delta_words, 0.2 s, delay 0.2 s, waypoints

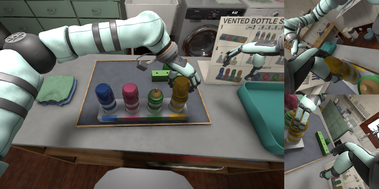R 304 277 298, 0 100 0, -52 0 85, 63, tips 12 2 104, 18 77 105, 3 77 105. L 128 318 260, 15 99 -5, -91 16 39, 49, tips 13 -7 104, 18 -69 105, 3 -69 105. Base. Head 3 45. Camera 491, -1 81 59, 100 1 0

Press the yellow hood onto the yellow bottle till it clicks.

R near 1 tipaway 0 close 1t499500500i500500500m500501500 L right 3 down 11 near 1 tipnear 1 tipright 2 close 15t501483498i500511499m500507499 B500500500 E496498
